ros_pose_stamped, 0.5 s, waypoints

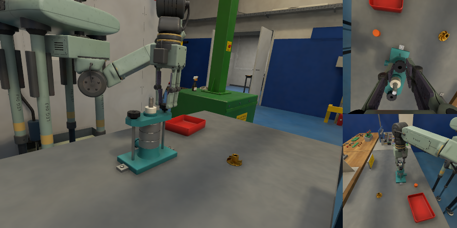R 639 -98 167, 0 0 -100, 100 -2 0, 29. Base. Camera 899 -559 273, -44 86 -27, 88 47 7
pose: {position: {x: 0.6390, y: -0.0983, z: 0.1670}, orientation: {x: 0.714, y: 0.700, z: 0.002, w: 0.002}}
gripper: {position: 0.0295}
base: {forward: 0.0000, left: 0.0000, turn_left: 0.000}

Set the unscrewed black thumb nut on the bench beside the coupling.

pose: {position: {x: 0.6251, y: -0.0958, z: 0.1998}, orientation: {x: 0.758, y: 0.652, z: 0.001, w: 0.002}}
gripper: {position: 0.0000}
base: {forward: -0.0001, left: 0.0000, turn_left: 0.000}
